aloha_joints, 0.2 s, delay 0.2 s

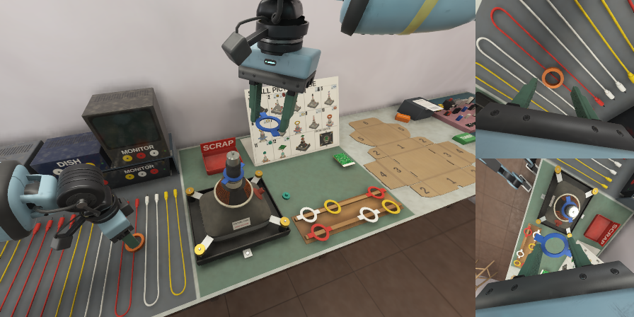R joints 147 18 -100 85 -61 94 -81, 498 -62 365, 0 0 -100, 56 83 -1, 51. L joints 114 63 -108 121 -102 74 17, 413 300 60, 0 1 -100, 67 74 1, 67. Torso joints 407. Base. Head 0 44. Camera 195 0 556, 72 0 -70, -1 -100 0
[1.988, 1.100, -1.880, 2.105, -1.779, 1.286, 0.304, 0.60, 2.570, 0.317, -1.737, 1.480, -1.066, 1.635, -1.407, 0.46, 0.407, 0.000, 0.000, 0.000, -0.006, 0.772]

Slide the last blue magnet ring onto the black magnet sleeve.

[1.990, 1.100, -1.879, 2.108, -1.778, 1.288, 0.306, 0.60, 2.465, 0.157, -1.718, 1.455, -1.137, 1.554, -1.533, 0.35, 0.407, 0.000, 0.000, 0.000, -0.006, 0.771]
